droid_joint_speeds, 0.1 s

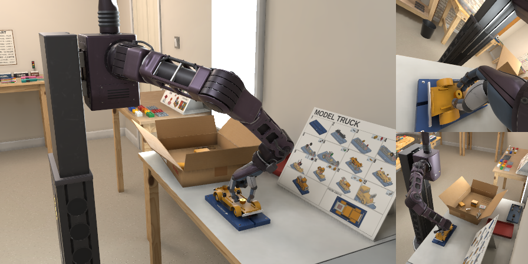R joints 75 65 -116 82 122 -73 -135, 335 -339 60, 1 1 -100, -74 68 0, 25, tips 13 20 104, 20 58 105, 5 58 105, -8 34 55, -17 32 50. Torso joints 746. Base. Camera -217 -1262 575, 39 88 -28, 91 -41 -1

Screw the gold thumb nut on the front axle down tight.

[0.21, -0.31, -0.26, 0.22, -0.70, -0.33, -0.78, 0.69, 0.000, 0.000, 0.000, 0.000, 0.000, 0.000, 0.000, 0.000, 0.000, 0.000, 0.000, 0.000, 0.000, 0.000, 0.000, -0.004, 0.000, 0.000, 0.00]
